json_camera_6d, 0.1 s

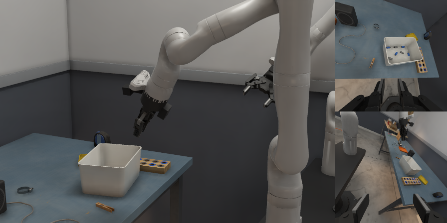R 336 -51 1822, -65 64 -41, -76 -53 37, 85. L -80 48 1431, -35 70 61, 39 -49 78, 28. Camera 680, 1 -97 -26
{"right": {"position": [0.336, -0.051, 1.822], "rotation": [-0.017, -0.558, -0.830, -0.760, -0.532, 0.373], "gripper": 0.085}, "left": {"position": [-0.080, 0.048, 1.431], "rotation": [-0.851, -0.515, 0.101, 0.388, -0.487, 0.782], "gripper": 0.028}}

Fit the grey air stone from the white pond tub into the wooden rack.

{"right": {"position": [0.336, -0.051, 1.822], "rotation": [-0.017, -0.558, -0.830, -0.760, -0.532, 0.373], "gripper": 0.085}, "left": {"position": [-0.088, 0.053, 1.451], "rotation": [-0.886, -0.461, 0.050, 0.306, -0.500, 0.810], "gripper": 0.027}}
